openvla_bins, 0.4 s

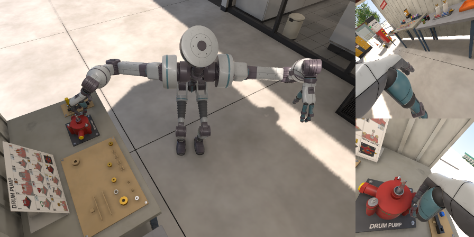R -656 -40 1548, -2 66 75, -99 8 -10, 6, tips 22 40 153, 23 78 155, 9 55 81. L 710 -47 1327, 0 66 75, -2 -75 66, 119, tips 21 14 152, 30 -130 154, 6 -130 154. Base. Camera 1230, 0 -66 -75

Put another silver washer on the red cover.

128 127 127 128 128 128 18 128 125 128 128 131 128 128 128 128 128 128 128 128 128 128 255 128 128 128 128 128 128 128 128 128 128 128 128
